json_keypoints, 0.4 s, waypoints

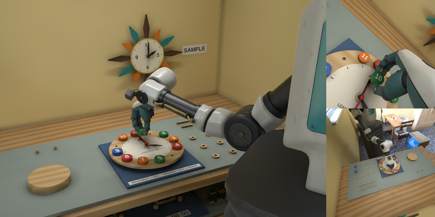R 614 -280 85, -1 0 -100, 92 -39 -1, 27, tips 15 27 124, 24 69 125, 6 68 125, -10 42 56, -22 42 51. Base. Camera -48 577 590, 52 -77 -37, -83 -56 0
{"arm": {"points": [614.8, -279.7, 205.0, 592.2, -270.7, 85.2, 635.2, -289.0, 84.8], "thumb": [15.2, 26.6, 123.9], "index": [24.0, 69.2, 125.2], "middle": [6.0, 67.6, 125.0], "ring": [-10.4, 42.1, 56.4], "little": [-21.8, 41.5, 51.1]}, "base": [0.0, 0.0, 0.000]}

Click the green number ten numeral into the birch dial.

{"arm": {"points": [663.0, -202.8, 204.4, 648.0, -195.2, 84.5, 676.0, -211.4, 84.3], "thumb": [16.0, 35.4, 121.6], "index": [22.5, 64.3, 124.2], "middle": [5.9, 62.7, 123.9], "ring": [-10.6, 42.2, 56.2], "little": [-21.4, 41.5, 50.9]}, "base": [-0.2, 0.0, 0.000]}
